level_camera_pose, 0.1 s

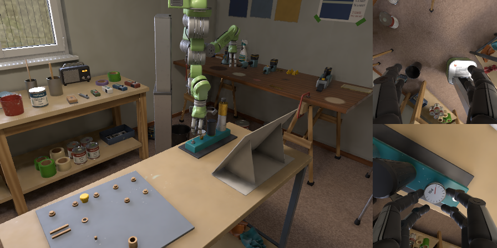R 80 657 1260, 0 100 0, -29 0 -96, 42, tips 18 -28 147, 18 29 147, -18 20 145, -18 -19 145. L 378 518 2206, 0 100 0, 4 0 -100, 126, tips 18 74 147, 18 -74 147, -18 -74 147, -18 74 147. Base. Camera 751, 1 44 90, 100 -2 0
R520664565500600500471500404042t500500500i500500500m500500500r500500500 L594630802500600500504500400126t500500500i500500500m500500500r500500500 B500500500

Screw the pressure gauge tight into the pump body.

R520664564500600500485500401046t500497500i500501500m500502500r500498500 L595630802
